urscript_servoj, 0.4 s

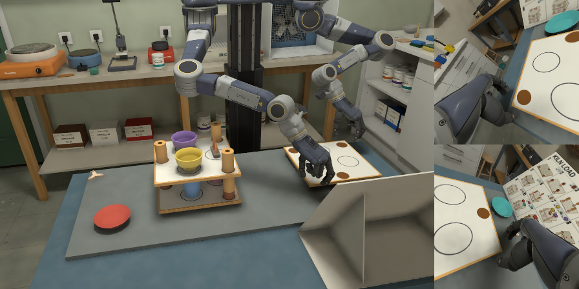R joints 12 67 -92 62 65 -41 10, 585 48 63, 0 0 -100, 70 71 0, 48, tips 15 15 125, 24 78 125, 6 78 125, -10 40 66, -21 39 60. L joints 71 65 -127 123 14 -91 114, 358 275 63, 0 0 -100, -71 -71 0, 48, tips 15 -16 125, 24 -78 125, 7 -78 125, -10 -40 66, -22 -39 60. Torso joints 644. Base. Camera 1369 -364 649, -87 13 -48, 17 98 -3
servoj([0.2127, 1.1744, -1.6070, 1.0745, 1.1261, -0.7137, 0.1731]) # right
rq_move(127) # right
set_thumb([0.015, 0.015, 0.125]) # right
set_index([0.024, 0.078, 0.125]) # right
set_middle([0.006, 0.078, 0.125]) # right
set_ring([-0.010, 0.040, 0.066]) # right
set_little([-0.021, 0.039, 0.060]) # right
servoj([1.2430, 1.1424, -2.2252, 2.1400, 0.2373, -1.5802, 1.9984]) # left
rq_move(129) # left
set_thumb([0.015, -0.016, 0.125]) # left
set_index([0.024, -0.078, 0.125]) # left
set_middle([0.007, -0.078, 0.125]) # left
set_ring([-0.010, -0.040, 0.066]) # left
set_little([-0.022, -0.039, 0.060]) # left
set_torso([0.644])
set_base([0.000, 0.000, 0.0000])

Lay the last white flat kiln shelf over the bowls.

servoj([0.2028, 1.1403, -1.6116, 1.0404, 1.1033, -0.6845, 0.1740]) # right
rq_move(154) # right
set_thumb([0.015, 0.021, 0.124]) # right
set_index([0.024, 0.075, 0.125]) # right
set_middle([0.006, 0.076, 0.125]) # right
set_ring([-0.010, 0.040, 0.065]) # right
set_little([-0.021, 0.040, 0.059]) # right
servoj([1.2412, 1.1114, -2.2652, 2.0909, 0.1962, -1.5475, 2.0146]) # left
rq_move(154) # left
set_thumb([0.015, -0.022, 0.124]) # left
set_index([0.024, -0.076, 0.125]) # left
set_middle([0.007, -0.076, 0.125]) # left
set_little([-0.021, -0.039, 0.059]) # left
set_base([0.000, 0.000, 0.0002])
